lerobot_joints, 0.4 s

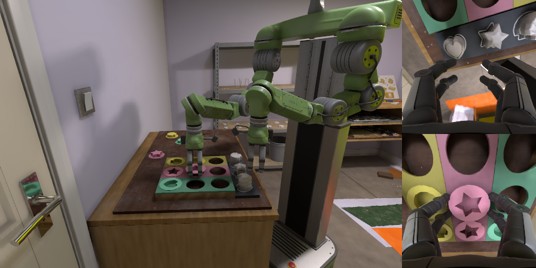R joints -13 21 43 41 49 -134 5, 601 -77 64, 0 0 -100, 53 85 0, 70, tips 18 -42 147, 18 44 147, -18 44 147, -18 -43 147. L joints -15 -30 93 48 60 -147 117, 448 99 106, -1 0 -100, -74 -67 1, 47, tips 19 31 147, 18 -31 147, -18 -31 147, -18 31 146. Torso joints 719. Base. Camera 965 554 456, -50 -80 -33, -84 54 -3
{"right_j1.pos": -13.2, "right_j2.pos": 21.4, "right_j3.pos": 43.2, "right_j4.pos": 41.1, "right_j5.pos": 49.4, "right_j6.pos": -133.7, "right_j7.pos": 4.8, "right_grip.pos": 55, "right_thumb_x.pos": 18.4, "right_thumb_y.pos": -42.2, "right_thumb_z.pos": 147.2, "right_index_x.pos": 18.4, "right_index_y.pos": 43.7, "right_index_z.pos": 147.0, "right_middle_x.pos": -18.4, "right_middle_y.pos": 43.8, "right_middle_z.pos": 147.0, "right_ring_x.pos": -18.4, "right_ring_y.pos": -42.7, "right_ring_z.pos": 146.6, "left_j1.pos": -15.1, "left_j2.pos": -29.8, "left_j3.pos": 93.5, "left_j4.pos": 48.4, "left_j5.pos": 59.5, "left_j6.pos": -147.0, "left_j7.pos": 116.7, "left_grip.pos": 37, "left_thumb_x.pos": 18.5, "left_thumb_y.pos": 31.5, "left_thumb_z.pos": 146.8, "left_index_x.pos": 18.4, "left_index_y.pos": -31.4, "left_index_z.pos": 147.0, "left_middle_x.pos": -18.4, "left_middle_y.pos": -31.2, "left_middle_z.pos": 146.5, "left_ring_x.pos": -18.4, "left_ring_y.pos": 30.6, "left_ring_z.pos": 146.5, "t1.pos": 719.0, "forward.pos": 0.0, "left.pos": 0.0, "turn_left.pos": 0.0}

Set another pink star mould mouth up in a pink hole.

{"right_j1.pos": -13.2, "right_j2.pos": 21.4, "right_j3.pos": 43.1, "right_j4.pos": 41.1, "right_j5.pos": 49.2, "right_j6.pos": -133.5, "right_j7.pos": 4.8, "right_grip.pos": 55, "right_thumb_x.pos": 18.4, "right_thumb_y.pos": -42.3, "right_thumb_z.pos": 147.2, "right_index_x.pos": 18.4, "right_index_y.pos": 44.2, "right_index_z.pos": 147.5, "right_middle_x.pos": -18.4, "right_middle_y.pos": 44.3, "right_middle_z.pos": 147.5, "right_ring_x.pos": -18.4, "right_ring_y.pos": -43.2, "right_ring_z.pos": 147.1, "left_j1.pos": -15.1, "left_j2.pos": -29.8, "left_j3.pos": 93.5, "left_j4.pos": 48.3, "left_j5.pos": 59.6, "left_j6.pos": -147.1, "left_j7.pos": 116.7, "left_grip.pos": 37, "left_thumb_x.pos": 18.5, "left_thumb_y.pos": 32.4, "left_thumb_z.pos": 146.7, "left_index_x.pos": 18.4, "left_index_y.pos": -31.8, "left_index_z.pos": 147.1, "left_middle_x.pos": -18.4, "left_middle_y.pos": -31.4, "left_middle_z.pos": 146.5, "left_ring_x.pos": -18.4, "left_ring_y.pos": 30.9, "left_ring_z.pos": 146.5, "t1.pos": 719.0, "forward.pos": 0.1, "left.pos": 0.1, "turn_left.pos": 0.0}
